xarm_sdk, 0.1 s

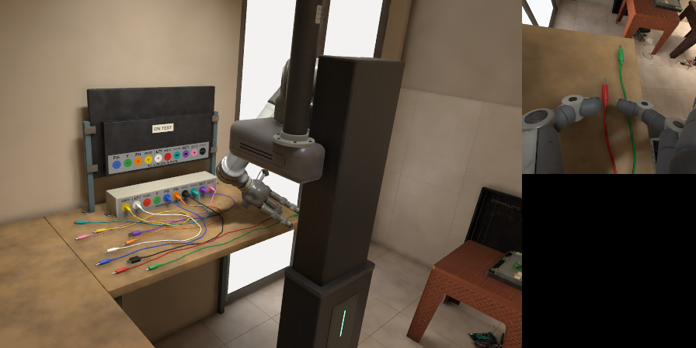R 367 -245 30, -14 -70 -70, -99 5 15, 21, tips 0 -23 158, 30 125 157, 0 21 160, -30 125 157. Base. Camera -623 775 675, 69 -65 -33, -66 -74 8
arm.set_servo_cartesian([366.7, -244.7, 30.2, 167.6, -44.3, -84.0])
arm.set_gripper_position(115)
arm.move_thumb(0.0, -23.1, 157.8)
arm.move_index(30.3, 124.8, 156.9)
arm.move_middle(0.0, 20.8, 160.2)
arm.move_ring(-30.3, 124.9, 156.6)
base.move(0.0, 0.0, 0.0)

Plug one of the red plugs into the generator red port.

arm.set_servo_cartesian([364.9, -256.2, 17.4, 167.7, -44.2, -84.5])
arm.move_thumb(0.0, -23.7, 158.0)
arm.move_index(30.3, 125.0, 157.2)
arm.move_middle(0.0, 21.3, 160.0)
arm.move_ring(-30.3, 125.1, 155.9)
